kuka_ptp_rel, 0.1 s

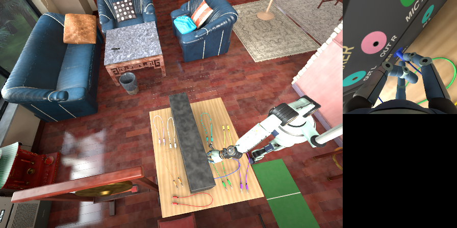R joints -18 50 79 -64 25 -112, 711 138 69, 61 -19 -77, -80 -14 -59, 25, tips 0 28 102, 10 11 147, -12 13 147. Torso joints 304. Base. Camera 918 403 1254, -2 -52 -86, -98 20 -9

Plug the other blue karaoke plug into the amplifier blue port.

GRIP(21.1)
SET_index({index_x 1.2, index_y 7.1, index_z 2.2})
SET_middle({middle_x 2.7, middle_y 3.8, middle_z 0.3})
